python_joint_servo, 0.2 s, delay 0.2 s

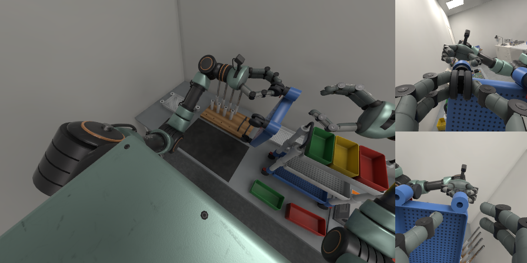R joints 37 11 97 99 -91 10, 534 -63 517, 0 100 -5, 83 3 55, 49, tips 0 -33 145, 12 33 146, -12 33 146. L joints 32 13 98 104 -85 19, 534 71 504, 3 -100 5, -94 -5 -34, 21, tips 0 19 144, 12 -19 146, -12 -19 146. Torso joints 769. Base. Head 37 55. Camera 113 44 768, 45 35 -82, 61 -79 0
right.servo_j([0.643, 0.192, 1.699, 1.726, -1.582, 0.179])
right.gripper.move(0.049)
right.move_thumb(0.000, -0.033, 0.145)
right.move_index(0.012, 0.033, 0.146)
right.move_middle(-0.012, 0.033, 0.146)
left.servo_j([0.553, 0.220, 1.711, 1.809, -1.483, 0.333])
left.gripper.move(0.021)
left.move_thumb(0.000, 0.019, 0.144)
left.move_index(0.012, -0.019, 0.146)
left.move_middle(-0.012, -0.019, 0.146)
torso.move(0.769)
base.move(0.000, 0.000, 0.000)
head.move(0.653, 0.960)

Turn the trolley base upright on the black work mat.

right.servo_j([0.630, 0.129, 1.692, 1.698, -1.582, 0.163])
right.gripper.move(0.045)
right.move_thumb(0.000, -0.033, 0.146)
right.move_index(0.012, 0.033, 0.147)
right.move_middle(-0.012, 0.033, 0.147)
left.servo_j([0.552, 0.222, 1.710, 1.816, -1.478, 0.331])
left.gripper.move(0.006)
left.move_thumb(0.000, -0.014, 0.125)
left.move_index(0.012, 0.011, 0.132)
left.move_middle(-0.012, 0.010, 0.132)
